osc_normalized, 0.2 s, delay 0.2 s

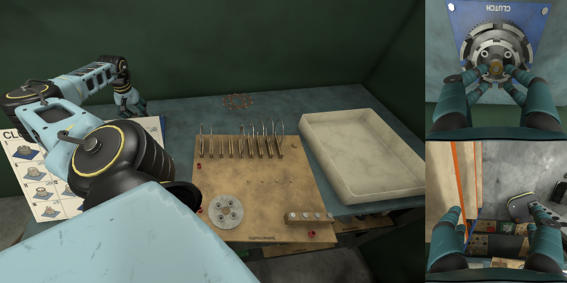R 271 -499 271, -1 0 -100, -95 32 0, 112, tips 19 -66 131, 19 66 131, -19 66 131, -19 -66 131. L 137 745 99, 4 7 -100, -92 38 -2, 26, tips 18 21 131, 19 -21 131, -19 -21 131, -19 21 131. Base. Head 59 49. Camera 90 67 643, 34 56 -76, 86 -52 0

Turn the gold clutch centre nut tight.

[0.000, 0.000, 0.000, 0.000, 0.000, 0.000, -1.00, 0.000, 0.000, 0.000, 0.000, 0.000, 0.000, 0.000, 0.000, 0.000, 0.000, 0.000, 0.000, -0.006, -0.001, -0.003, -0.001, -0.001, 0.028, 0.74, 0.000, -0.002, -0.006, 0.000, -0.006, 0.000, 0.000, 0.007, -0.006, 0.000, 0.000, -0.006, 0.000, 0.000, 0.000, 0.000, 0.000]
